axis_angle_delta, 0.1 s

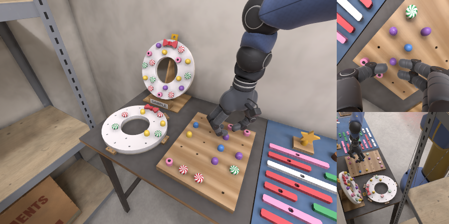R 816 -152 860, 0 1 -100, -58 82 0, 23, tips 0 -24 159, 15 22 160, -15 22 160. Base. Camera 366 -137 1263, 70 34 -62, 43 -90 -1

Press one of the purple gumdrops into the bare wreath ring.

position: 0.0 -0.1 -2.1; thumb: 0.0 0.1 -0.1; index: 0.0 -0.1 -0.1; middle: 0.0 0.0 0.0
base: 0.0 0.0 0.0
